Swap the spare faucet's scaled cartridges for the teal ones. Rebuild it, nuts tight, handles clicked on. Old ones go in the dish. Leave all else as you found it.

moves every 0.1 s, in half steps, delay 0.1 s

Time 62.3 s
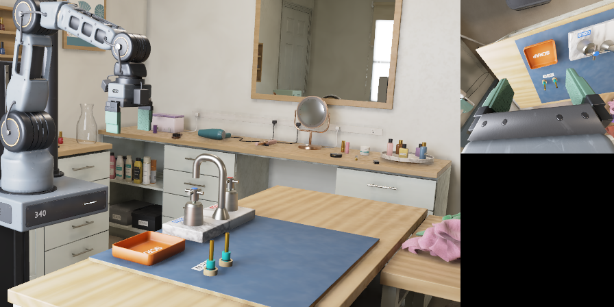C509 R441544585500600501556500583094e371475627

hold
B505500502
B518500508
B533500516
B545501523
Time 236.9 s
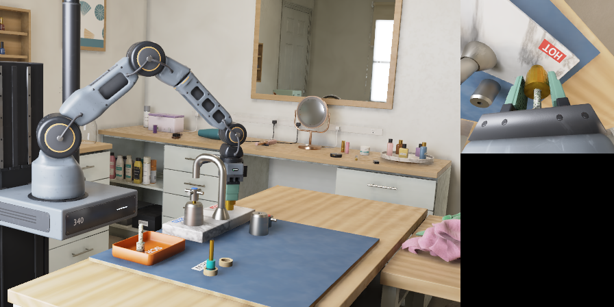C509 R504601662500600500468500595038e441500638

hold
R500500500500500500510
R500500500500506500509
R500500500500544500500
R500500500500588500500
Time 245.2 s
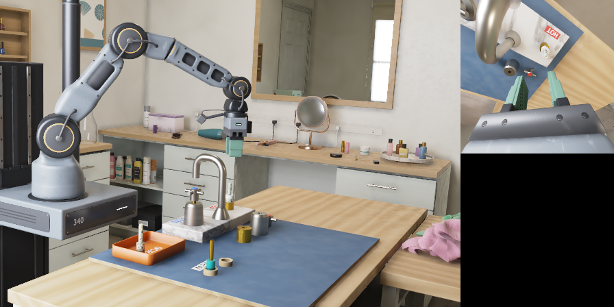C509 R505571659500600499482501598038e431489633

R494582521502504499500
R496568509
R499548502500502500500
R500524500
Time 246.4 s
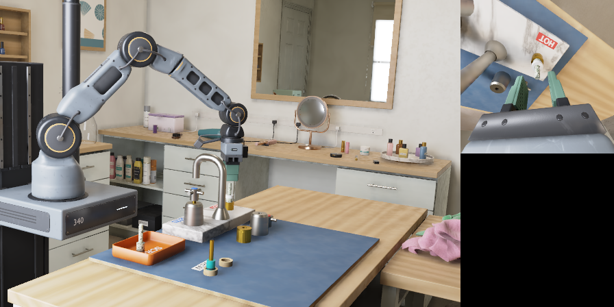C509 R504586662500600500484500599038e436494636

R500534500
R500550500
R500556500
R499548498
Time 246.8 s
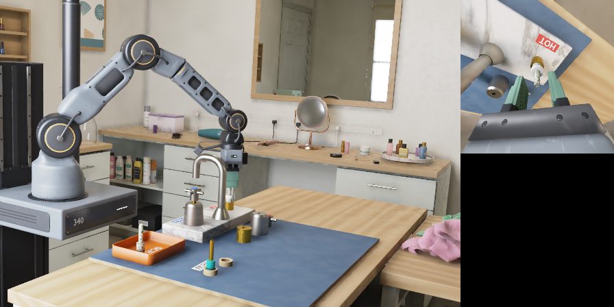C509 R504594662500600500484500599038e439497638

R499538498500500500481
R500522500
R500508500
hold
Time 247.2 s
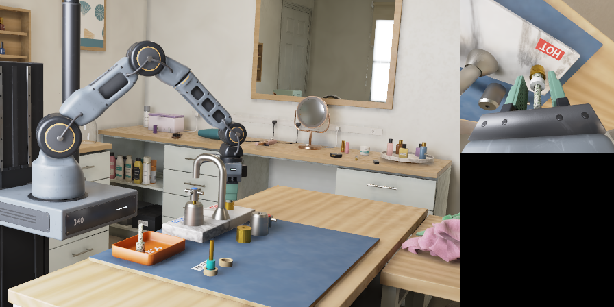C509 R504601662500600500484500599038e441500638

hold
hold
hold
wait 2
R500482500
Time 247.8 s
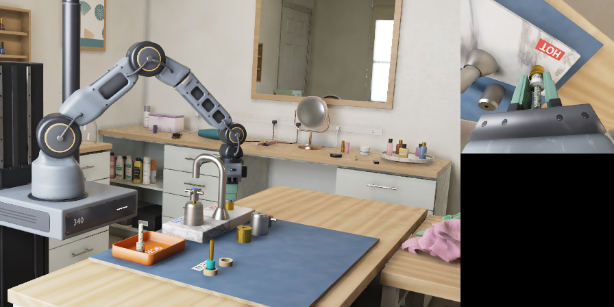C509 R504601662500600500484500599024e441500638

R500460500
R500434500
R500420500
R501410498
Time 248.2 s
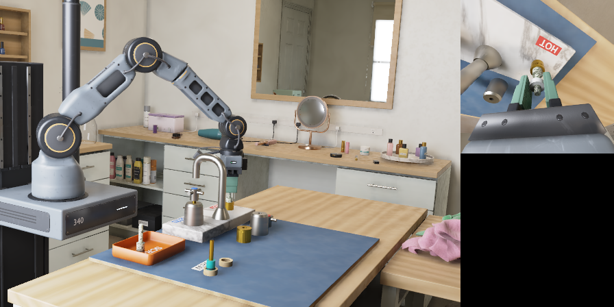C509 R504591662500600500484500599024e437494637

R501412496
R504412491
R506412484
R508410469
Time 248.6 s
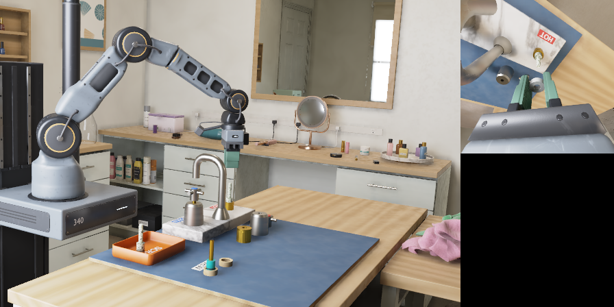C509 R504572661500600500484500599024e430489633

R512412455
R520428432
R525452416
R523478402
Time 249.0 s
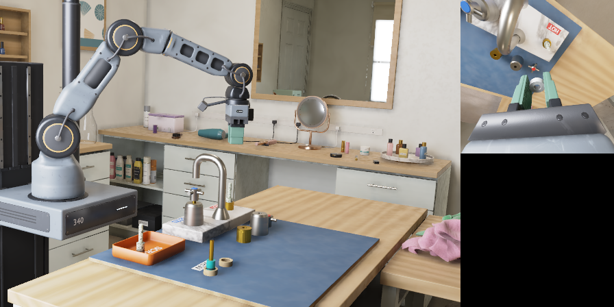C509 R507555649500600500484500599024e428486627

R518500397
R511516395
R503528397
R493536398
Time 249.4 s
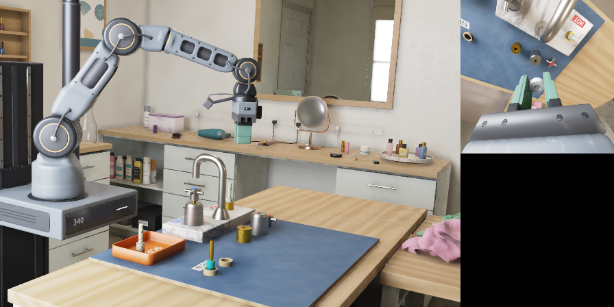C509 R511555627500600500484500599024e429487620

R485540400
R482542403
R479546406
R477548407
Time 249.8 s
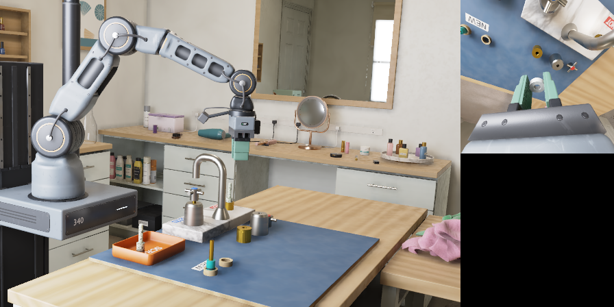C509 R508564606500600500484500599024e429487613

R476548405
R479546406
R479546406
R477546407
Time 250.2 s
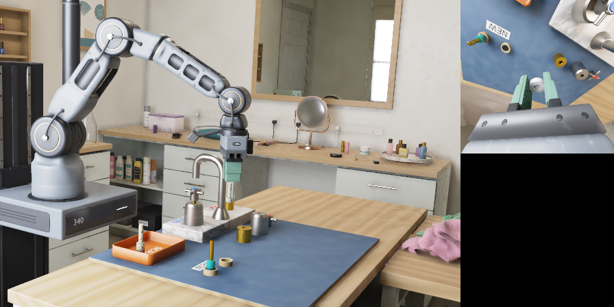C509 R503574585500600500484500599024e430489605

R477548407
R477548407
R478546409
R478546409
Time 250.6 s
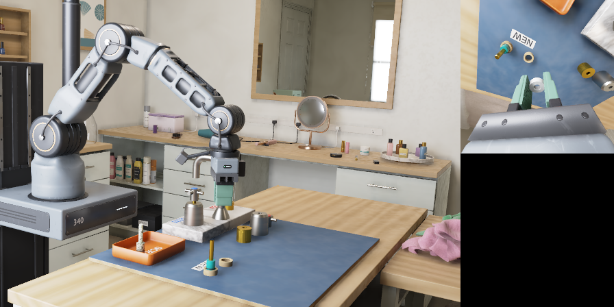C509 R499585565500600500484500599024e433493595

R481544412
R484534432
R488522453
R494510479
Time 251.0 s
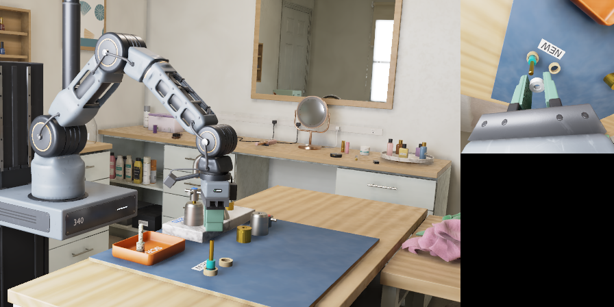C509 R495593548500600500484500599024e435499587

R498504494
hold
hold
hold
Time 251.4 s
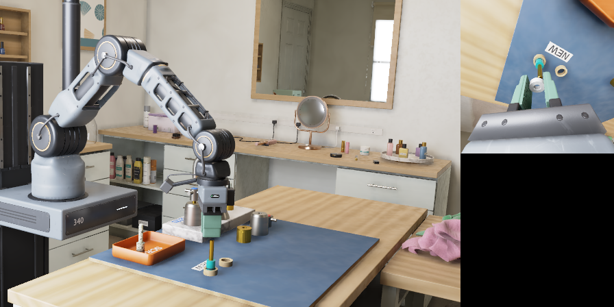C509 R494594547500600500484500599024e435499586

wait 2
R504516505
R507536508
R504552507501500502500
R501556502
